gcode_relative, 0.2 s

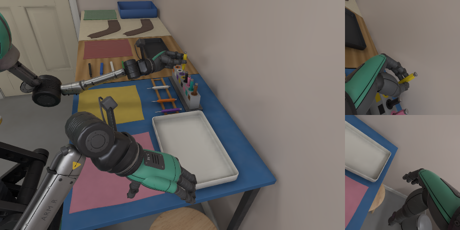R 516 -210 930, 0 0 -100, 100 0 0, 96, tips 15 -12 123, 21 106 124, 4 106 125, -13 107 122, -28 104 102. L 690 362 935, 98 -21 -7, -21 -98 0, 8, tips 15 -34 124, 24 -57 126, 7 -58 125, -10 -42 58, -22 -41 53. Base. Camera 478 -461 1349, 16 75 -64, 98 -17 5

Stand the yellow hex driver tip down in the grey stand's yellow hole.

T2 G91 G1 X2.7 Y-0.6 Z-0.2 A-0.2 B-0.8 C-0.3 S0.0
